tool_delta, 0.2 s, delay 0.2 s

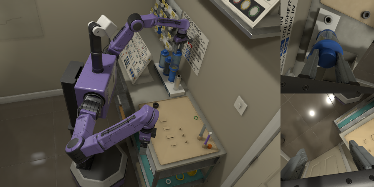R 86 966 611, 0 100 0, 13 0 99, 94. L 346 994 1421, 0 100 -1, -89 -1 -46, 37. Base. Camera 1366, 5 72 70, 100 -7 0

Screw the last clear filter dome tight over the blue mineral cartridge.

R500500500500500500500 L474476524501500478490 B500500500
